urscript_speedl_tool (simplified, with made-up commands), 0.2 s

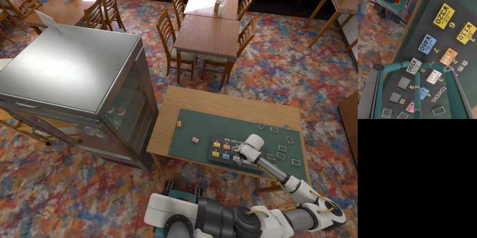R 397 1077 290, 1 100 2, 23 -2 97, 29, tips 0 -30 200, 15 8 200, -14 8 200. Base. Camera 1128, 0 88 48, 100 1 0

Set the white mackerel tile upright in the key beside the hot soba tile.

speedl(in_tool([0.000, 0.000, 0.000, 0.00, 0.00, 0.00]), a=5)
rq_move(234)
set_thumb([0.000, 0.000, 0.000])
set_index([0.000, 0.000, 0.000])
set_middle([0.000, 0.000, 0.000])
set_base([0.000, 0.000, 0.00])
